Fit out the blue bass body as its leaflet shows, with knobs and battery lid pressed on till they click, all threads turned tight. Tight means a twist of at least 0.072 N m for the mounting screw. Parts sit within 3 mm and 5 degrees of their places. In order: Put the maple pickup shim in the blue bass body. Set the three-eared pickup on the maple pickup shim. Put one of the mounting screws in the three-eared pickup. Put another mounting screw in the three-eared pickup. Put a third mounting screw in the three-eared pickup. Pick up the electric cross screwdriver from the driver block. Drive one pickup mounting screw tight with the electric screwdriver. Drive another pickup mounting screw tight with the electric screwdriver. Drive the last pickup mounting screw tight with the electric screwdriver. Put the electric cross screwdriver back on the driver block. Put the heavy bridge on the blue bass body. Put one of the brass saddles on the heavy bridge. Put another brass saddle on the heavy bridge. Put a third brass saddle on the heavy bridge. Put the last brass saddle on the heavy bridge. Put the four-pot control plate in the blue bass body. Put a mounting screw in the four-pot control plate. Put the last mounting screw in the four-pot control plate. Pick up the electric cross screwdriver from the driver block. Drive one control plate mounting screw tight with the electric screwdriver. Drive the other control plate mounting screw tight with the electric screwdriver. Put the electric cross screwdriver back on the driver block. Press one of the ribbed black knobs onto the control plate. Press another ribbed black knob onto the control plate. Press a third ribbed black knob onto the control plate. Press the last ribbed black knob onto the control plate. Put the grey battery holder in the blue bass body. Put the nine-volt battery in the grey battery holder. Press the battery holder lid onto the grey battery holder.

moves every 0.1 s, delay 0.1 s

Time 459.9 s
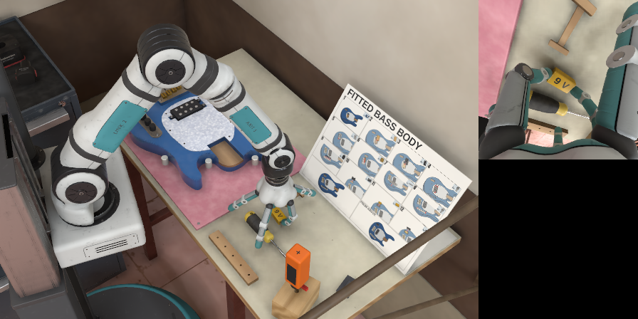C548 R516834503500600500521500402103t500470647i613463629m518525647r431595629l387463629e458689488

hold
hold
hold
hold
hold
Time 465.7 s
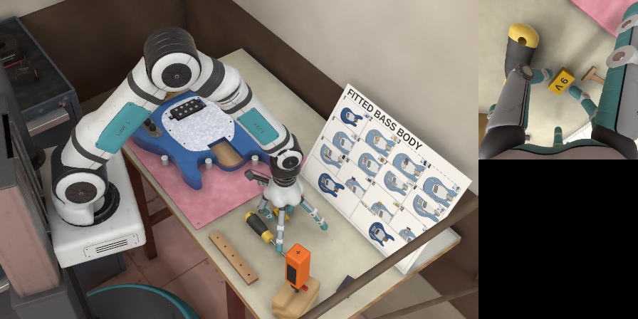C548 R519835503500600500598500519101t500471647i613463629m517523647r431595629l387463629e460690488

Rt500506501m498496501
hold
Rt500507500
Rt500506499m497497500
Rm497497500
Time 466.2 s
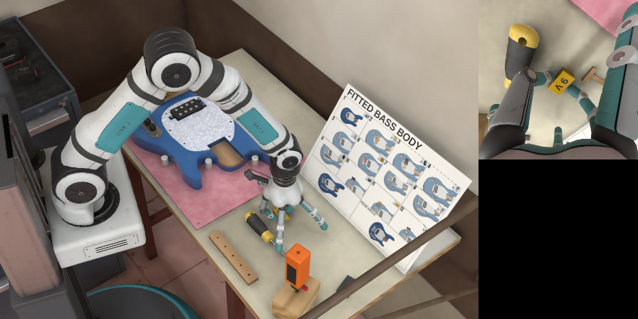C548 R519835503500600500598500519094t500478647i613463629m515520648r431595629l387463629e460690488

Rm497497500
Rt500502500m497496500
Rt500503499m498496500
Rt500504499m498495500
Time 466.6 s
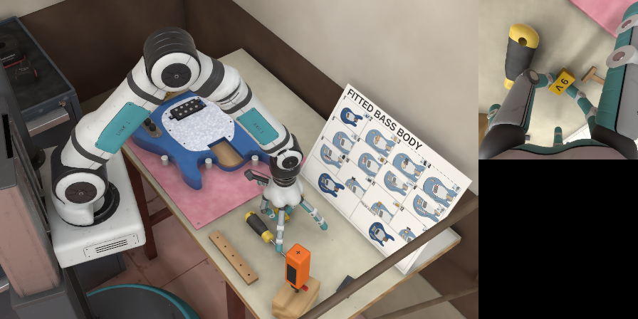C548 R519835503500600500598500519090t500481647i613463629m512518649r431595629l387463629e460690488

Rt500505498m498494499
Rm497492497
Rt500505497m497491496
R499498499t500506496
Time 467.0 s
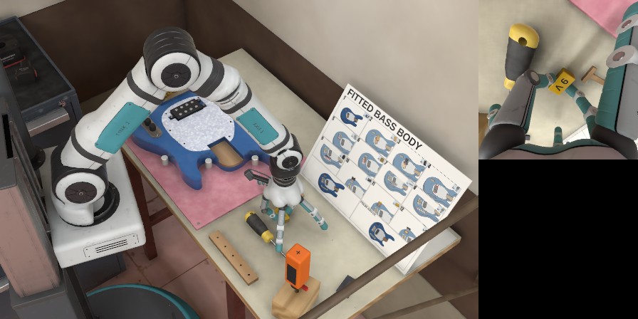C548 R519835503500600500598500519089t500481647i613463629m512517649r431595629l387463629e460690488

R499488499
R498477502
R493471515500499500500
R486471530
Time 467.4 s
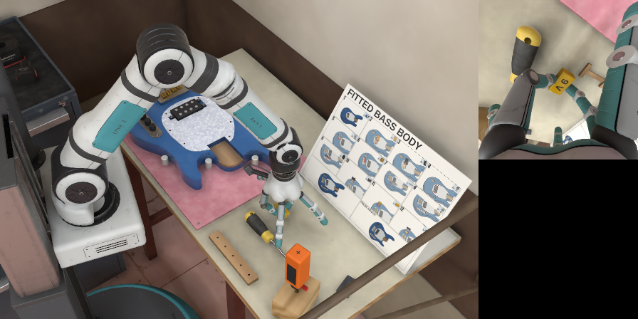C548 R518827506500600500598500519089t500482646i613463629m513517649r431595629l387463629e455686488

R481477540500498500500
R479485545
R478491547500499500500
R478493547501498500500
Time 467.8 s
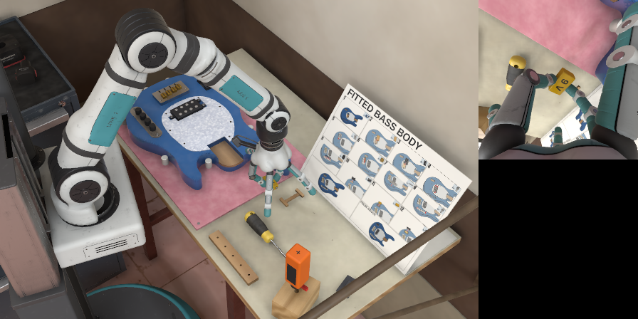C548 R508819528501600499598500522089t500482646i613463629m513517649r431595629l387463629e447682495

R478493546
R478493546501498500500
R478493547
R478493547500498501500
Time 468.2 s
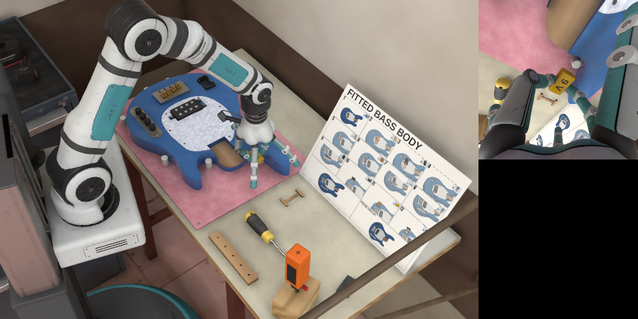C548 R499816549501600500597499524089t500482646i613463629m513517649r431595629l387463629e442682503

R479493546
R479493546501498500500
R478493546
R478493546501499500500
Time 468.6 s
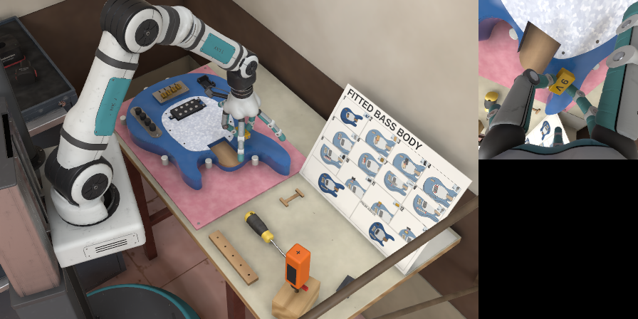C548 R491814567501600499596500526089t500482646i613463629m513517649r431595629l387463629e438684512

R478493547501498500500
R478493547
R478493546500498500500
R478492546
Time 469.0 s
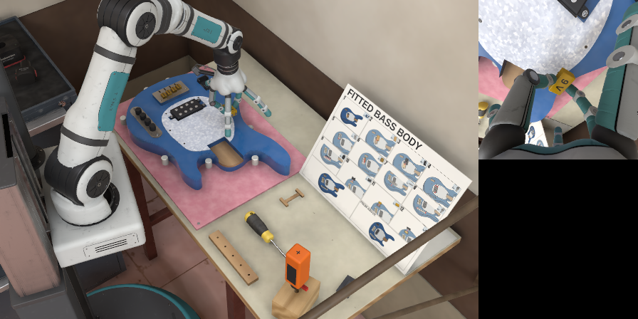C548 R480811591501600499596499529089t500482646i613463629m513517649r431595629l387463629e435688521

R478492546501498501500
R478493546
R478494547501499500500
R478496547501498500500
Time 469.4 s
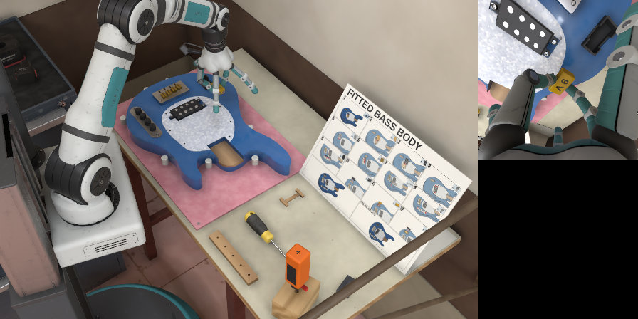C548 R472809610500600499595500531089t500482646i613463629m513517649r431595629l387463629e432695531

R479502544
R481508539500499500500
R488514524
R495516509501499500500
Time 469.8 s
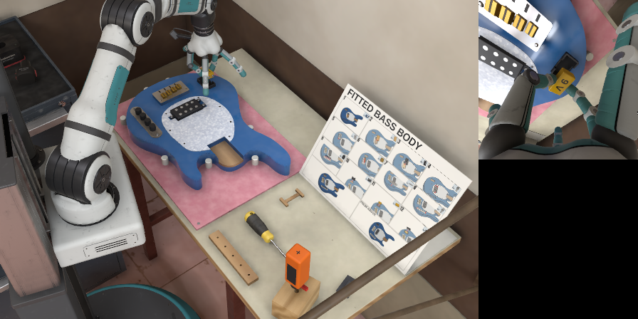C548 R464813627500600498595500532089t500482646i613463629m513517649r431595629l387463629e430705542

R499509500
hold
R500499499
hold
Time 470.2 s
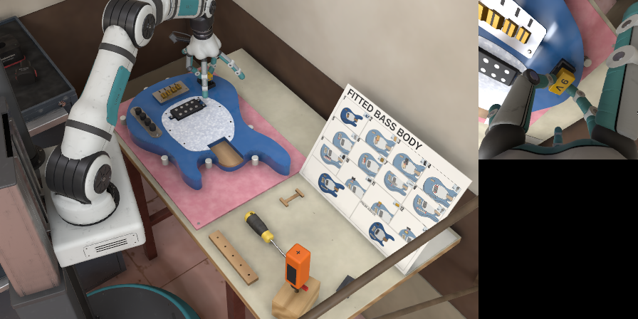C548 R464815627500600500594500533089t500482646i613463629m513517649r431595629l387463629e430707542

hold
hold
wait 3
R498504498502502496500
R498509498503504493500
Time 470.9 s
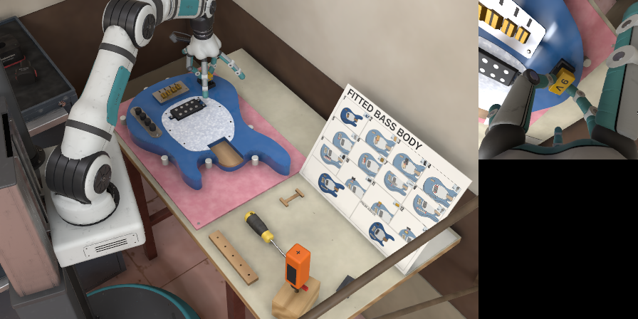C548 R464816627501600500595499533089t500482646i613463629m513517649r431595629l387463629e430706542

R498508498502503495500
R499505498501502498500
R499504499
R499502499
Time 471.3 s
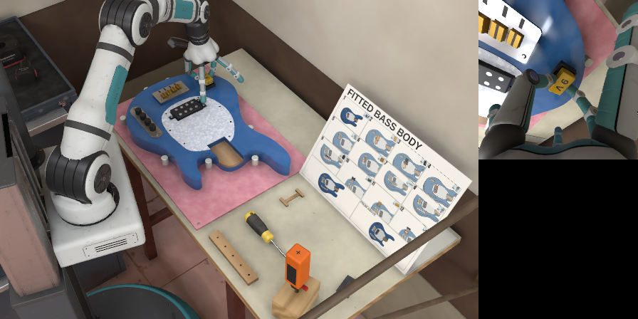C548 R464820627507600502596493528089t500482646i613463629m513517649r431595629l387463629e429706542

hold
hold
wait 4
R500498498
hold
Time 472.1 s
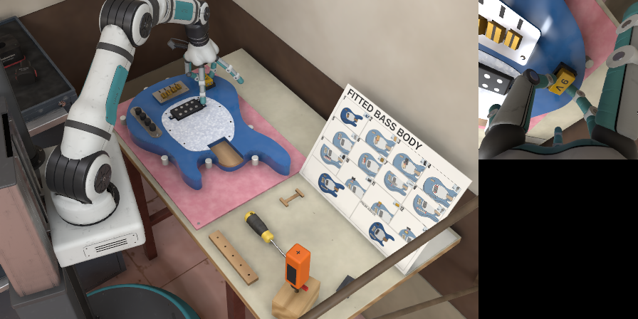C548 R464820627507600502596493528089t500482646i613463629m513517649r431595629l387463629e429706542

hold
hold
R499503499
R499507499
R499506499
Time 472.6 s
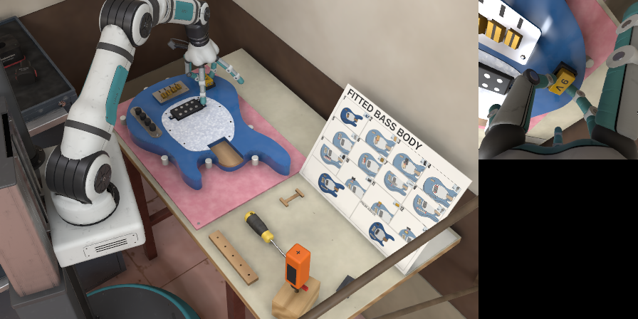C548 R464821627507600502596493528089t500482646i613463629m513517649r431595629l387463629e429707543

hold
hold
hold
Rt500495499m502503500
Rm503504500
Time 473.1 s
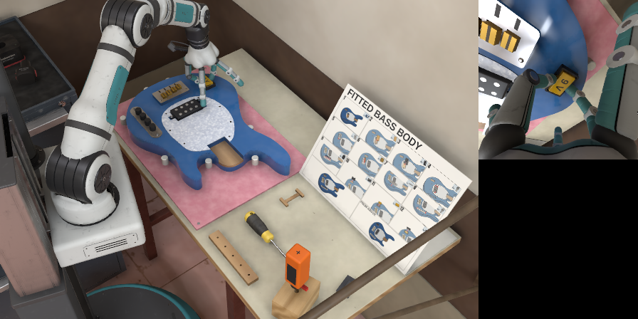C548 R464823627507600502596492528089t500481645i613463629m513518649r431595629l387463629e429707543

Rt500495499
Rt500494500
Rt500496501m501501499
Rt500498502m501501499
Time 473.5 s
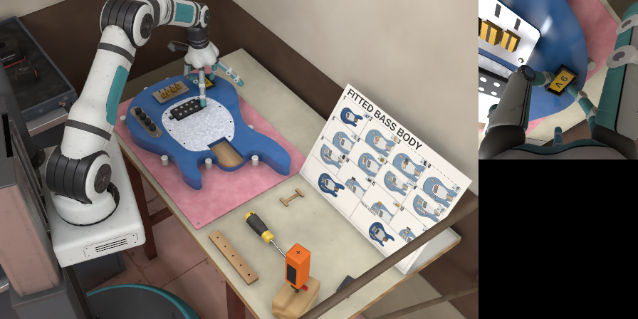C548 R464823627507600502596492528096t500475645i613463629m515521649r431595629l387463629e429707543

hold
Rt500500501m500501499
Rm500500499
Rm500500499
Rm500500499
hold
R500497498
R501488495500498500500
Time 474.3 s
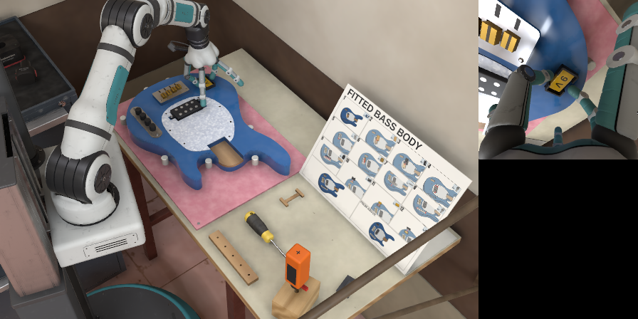C548 R464822627507600502596493528098t500474647i613463629m516521647r431595629l387463629e429707543

R505478490500496500500
R513479475499489500500
R521486459498482500500
R526492451498479500500
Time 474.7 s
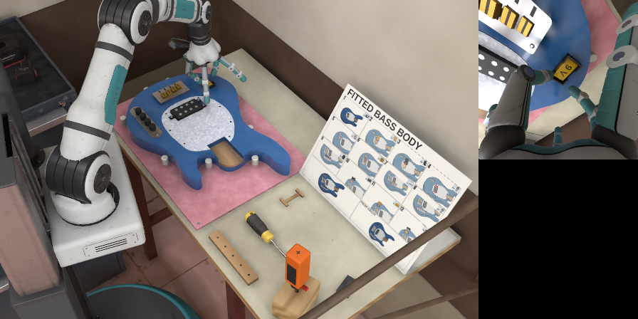C548 R469815617507600502590493544098t500474647i613463629m516521647r431595629l387463629e430698536

R527495450498478500500
R526497451498478500500
R526497451498478500500
R526496450498478500500
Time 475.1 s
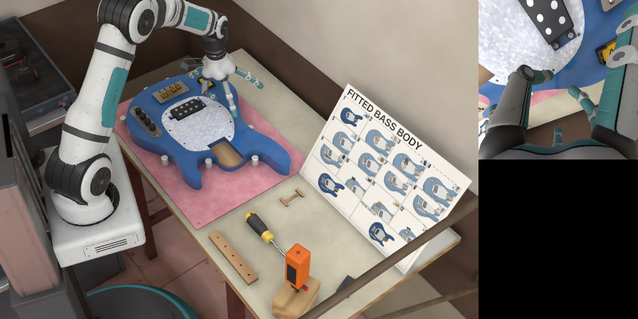C548 R481814595506600502570495571098t500474647i613463629m516521647r431595629l387463629e434690524

R526496450498477500500
R526497451498477500500
R526497451498478500500
R526497450498478500500
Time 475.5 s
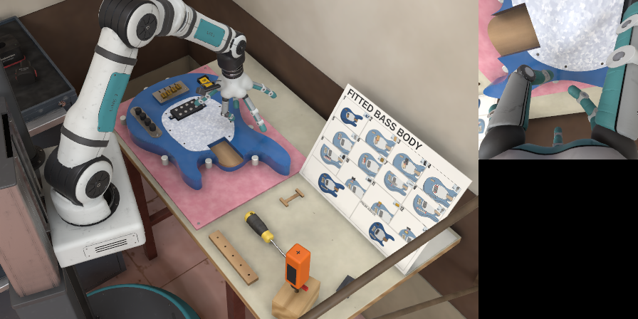C548 R493813574505600502542497591098t500474647i613463629m516521647r431595629l387463629e438685513

R526497450499478500500
R526497451499478500500
R526497451498477500500
R526497451498477500500
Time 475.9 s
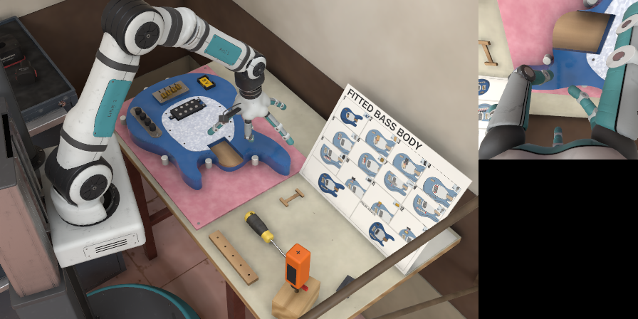C548 R503812555504600502513497599098t500474647i613463629m516521647r431595629l387463629e442682504

R526497450498478501500
R526497450498478501500
R527497451499478500500
R526497451499477500500
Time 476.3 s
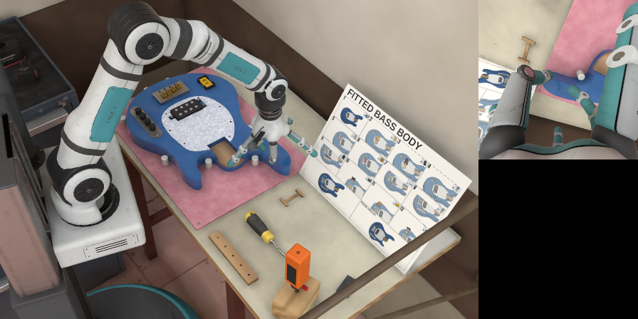C548 R515811533502600501479499598098t500474647i613463629m516521647r431595629l387463629e446682495

R526497450499477500500
R526497450499478500500
R526497451499478500500
R526497451499478500500
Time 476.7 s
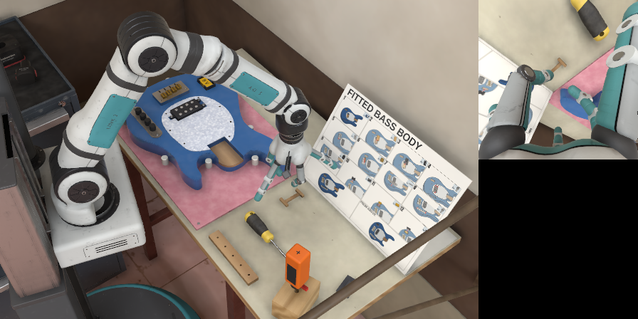C548 R527810512501600501448499585098t500474647i613463629m516521647r431595629l387463629e451683487

R526498450499480500500
R525500450499483500500
R525500450499486500500
R525502450499490500500
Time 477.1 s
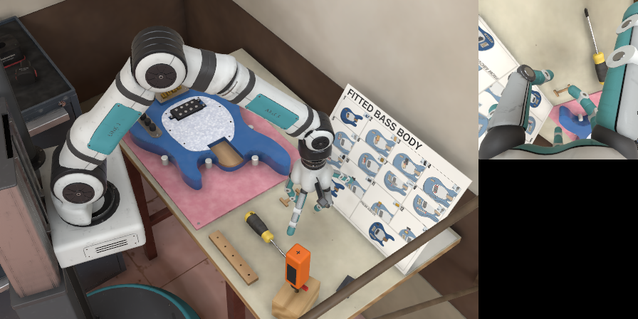C548 R539810487500600500424499565098t500474647i613463629m516521647r431595629l387463629e458687479

R524503450500494500500
R523505450
R522506450
R522507452499500499500
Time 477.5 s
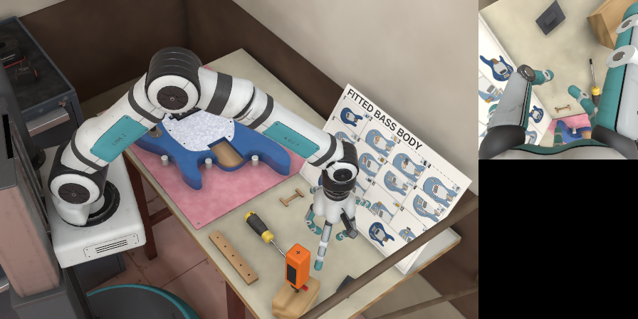C548 R550812465499600501420499561098t500474647i613463629m516521647r431595629l387463629e465694470

R521508455
R514511468
R507512482
R503507493
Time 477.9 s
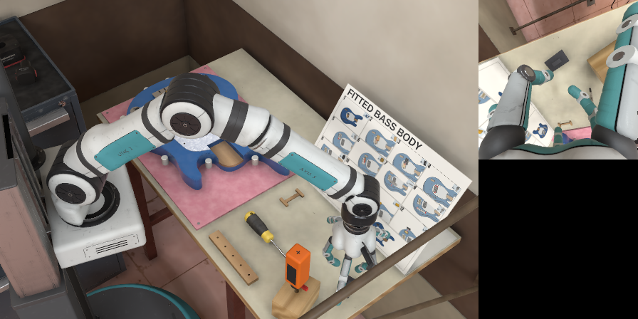C548 R557817451499600500420499560098t500474647i613463629m516521647r431595629l387463629e471701464

hold
hold
hold
hold
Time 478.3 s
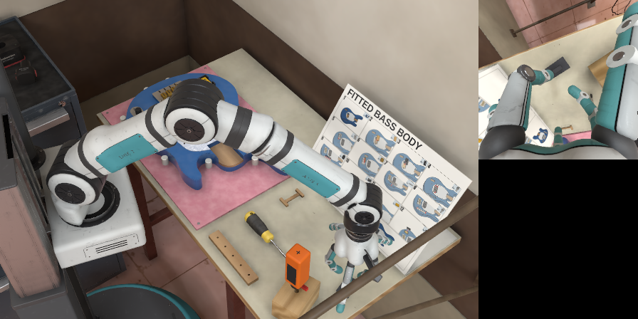C548 R557818450500600500420500561098t500474647i613463629m516521647r431595629l387463629e472701463

hold
R499499501
R498499502
hold
R499499500
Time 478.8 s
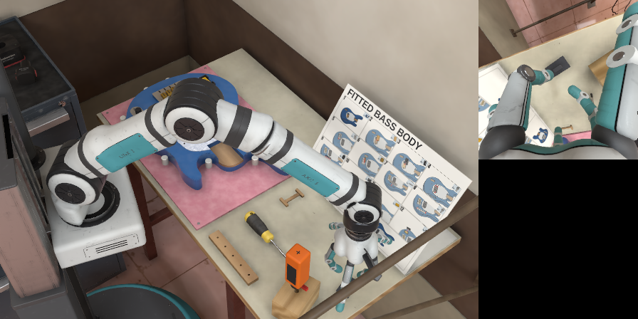C548 R557818450500600500420500561098t500474647i613463629m516521647r431595629l387463629e472701464

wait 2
Rt500497501m502503501r501499501
Rt500482505m511515505r504494506
Rt500461505m524533505r510486512
Rt500450501m532544500r514481515
Rt500457496m527537495r512483512
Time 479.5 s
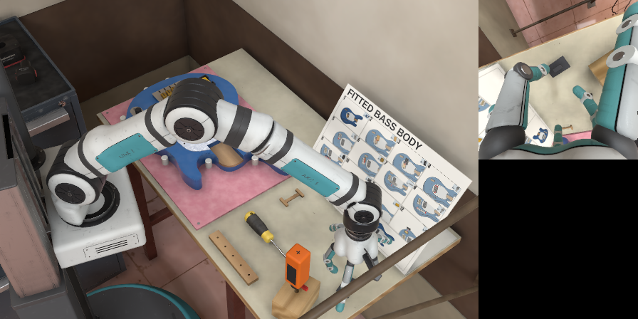C548 R557818450500600500420500561126t500446652i613463629m531543653r437586637l387463629e472701464

Rt500472494
Rt500486496m507510496r504495503
hold
Rt500499499
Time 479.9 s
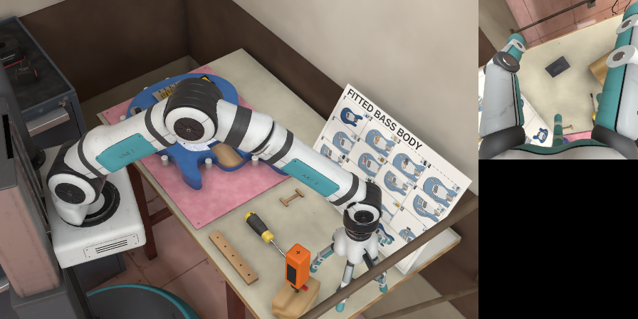C548 R557818450500600500420500561158t500410647i613463629m552572647r447573646l387463629e472701464

Rt500507501m497496501r503496501
Rt500526507m488483506r512483506
Rt500533507m488483505r512483505
Rt500533505m488483504r512483504
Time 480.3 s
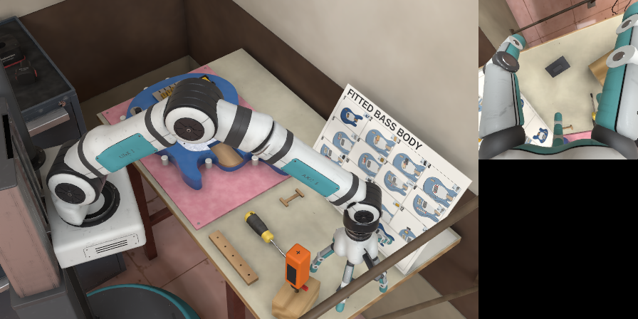C548 R557818450500600500420500561130t500431653i613463629m544560651r456561651l387463629e472701464

Rt500533500m488483502r513483502
Rt500529498m488483501r513483501
Rt500522496m488483500r512483500
Rt500515494m488483498r512483498
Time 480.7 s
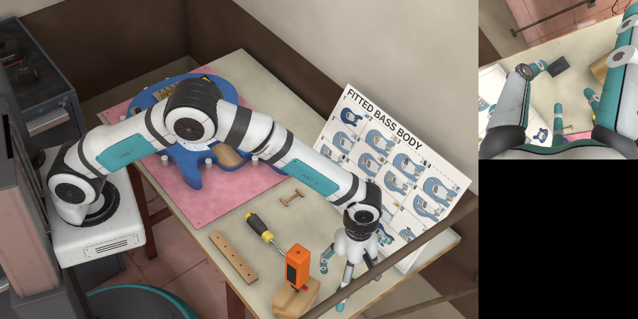C548 R557818450500600500420500561079t500466653i613463629m532543653r468544653l387463629e472701464

Rt500509495m488484497r512483497
Rm488484495r512484495
Rm490487495r510487496
Rr506492497
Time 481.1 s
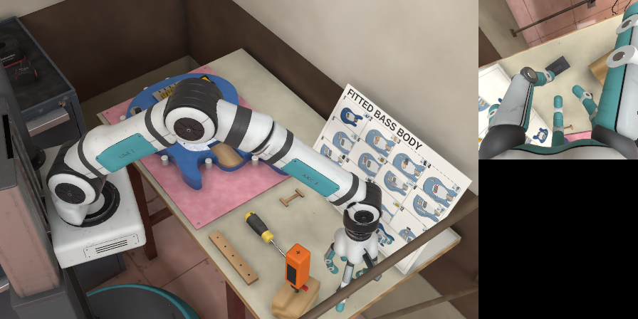C548 R557818450500600500420500561036t500477647i613463629m516522648r484522648l387463629e472701464

hold
Rt500482495m498498485r502497485
Rt500486492
Rt500493488m500500489
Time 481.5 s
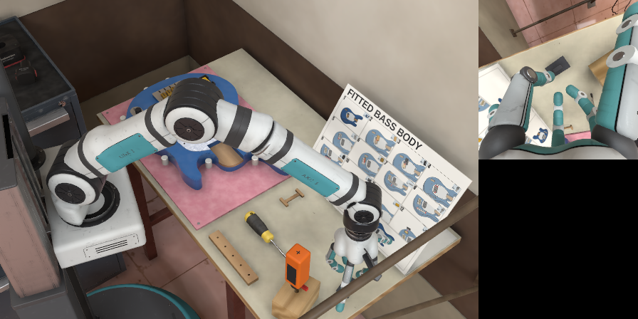C548 R557818450500600500420500561031t500469645i613463629m511516639r489516640l387463629e472701464

Rt500504490
Rt500508494
Rt500508497
Rt500508499
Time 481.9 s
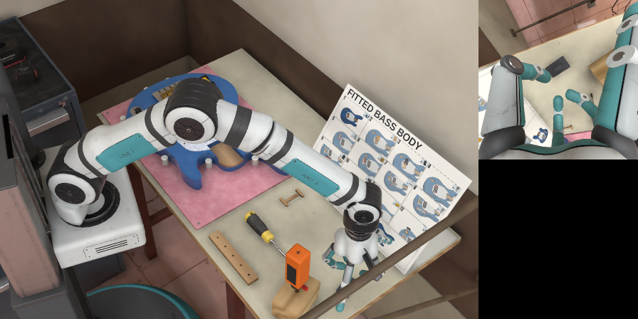C548 R557818450500600500420500561031t500471633i613463629m512517633r488517633l387463629e472701464

Rt500501499i499500500m499499499r501499499
Rt500503496i497501503m497495496r503495496l504501504
Rt500503500i500501500m501500500r500501500l500500501
Rt500504499i501500499m499499499r501499499l501500501
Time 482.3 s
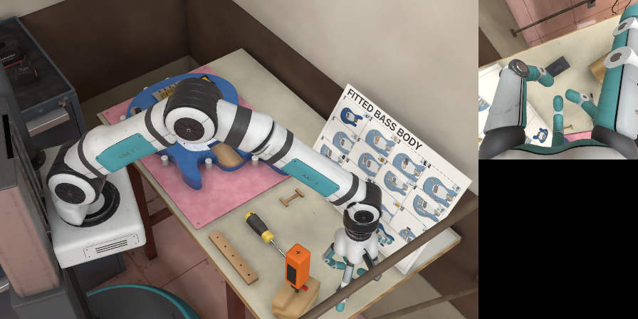C548 R557818450500600500420500561024t500476631i610464632m511515631r489514631l388464630e472701464

Rt500506498i499500501m498497498r502497498l502501502
Rt500501501i504498496m501502501r498502501l498500498
R499505500t500499502i504499496
R499516500i503499497l497499497
